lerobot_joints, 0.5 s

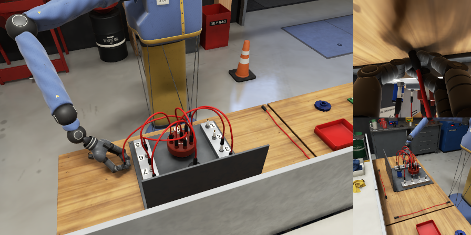R joints 86 64 -123 87 -21 28 -36, 789 -445 31, 26 62 -74, -92 39 1, 0, tips 0 -10 173, 15 17 178, -15 -1 172. Torso joints 839. Base. Camera 1593 -407 1003, -72 20 -67, 30 95 -4
{"j1.pos": 85.7, "j2.pos": 64.0, "j3.pos": -122.6, "j4.pos": 86.8, "j5.pos": -20.5, "j6.pos": 27.7, "j7.pos": -35.5, "grip.pos": 0, "thumb_x.pos": 0.0, "thumb_y.pos": -10.0, "thumb_z.pos": 173.3, "index_x.pos": 15.2, "index_y.pos": 17.1, "index_z.pos": 178.2, "middle_x.pos": -15.2, "middle_y.pos": -0.6, "middle_z.pos": 172.2, "t1.pos": 839.4, "forward.pos": 0.0, "left.pos": 0.0, "turn_left.pos": 0.0}

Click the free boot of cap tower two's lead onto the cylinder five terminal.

{"j1.pos": 87.3, "j2.pos": 68.8, "j3.pos": -120.8, "j4.pos": 93.6, "j5.pos": -21.3, "j6.pos": 24.1, "j7.pos": -33.5, "grip.pos": 0, "thumb_x.pos": 0.0, "thumb_y.pos": 9.1, "thumb_z.pos": 163.2, "index_x.pos": 15.2, "index_y.pos": -6.8, "index_z.pos": 168.3, "middle_x.pos": -15.2, "middle_y.pos": -6.6, "middle_z.pos": 169.2, "t1.pos": 839.5, "forward.pos": 0.0, "left.pos": 0.1, "turn_left.pos": 0.0}
